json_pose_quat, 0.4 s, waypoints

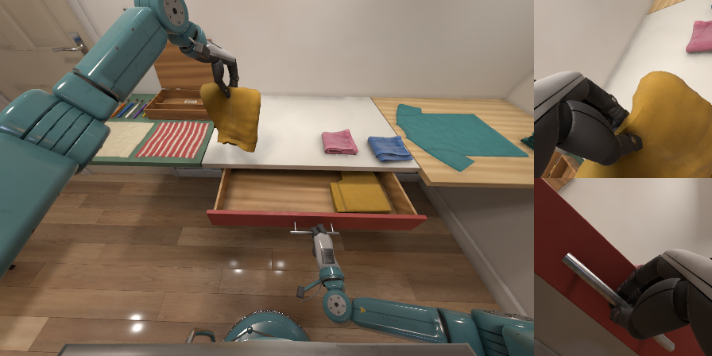R 419 -165 24, 70 -2 -71, 71 -2 70, 0, tips 16 48 121, 23 59 124, 5 57 124. L 709 113 382, 5 -4 -100, -82 57 -6, 3, tips 18 -39 124, 22 -57 126, 5 -56 125. Base. Head 0 50. Camera 174 0 624, 64 0 -77, 0 -100 0
{"right": {"position": [0.419, -0.165, 0.024], "rotation": [0.271, 0.664, 0.645, 0.263], "gripper": 0.000, "thumb": [0.016, 0.048, 0.121], "index": [0.023, 0.059, 0.124], "middle": [0.005, 0.057, 0.124]}, "left": {"position": [0.709, 0.113, 0.382], "rotation": [0.012, -0.463, 0.886, -0.030], "gripper": 0.003, "thumb": [0.018, -0.039, 0.124], "index": [0.022, -0.057, 0.126], "middle": [0.005, -0.056, 0.125]}, "base": [0.000, 0.000, 0.000], "head": [-0.001, 0.873]}

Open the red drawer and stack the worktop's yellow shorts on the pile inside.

{"right": {"position": [0.373, -0.164, 0.028], "rotation": [0.274, 0.663, 0.644, 0.266], "thumb": [0.020, 0.075, 0.104], "index": [0.019, 0.037, 0.114], "middle": [0.005, 0.047, 0.119]}, "left": {"position": [0.707, 0.112, 0.384], "rotation": [0.014, -0.463, 0.886, -0.030], "gripper": 0.000, "thumb": [0.020, -0.075, 0.104], "index": [0.019, -0.031, 0.112], "middle": [0.005, -0.043, 0.119]}}
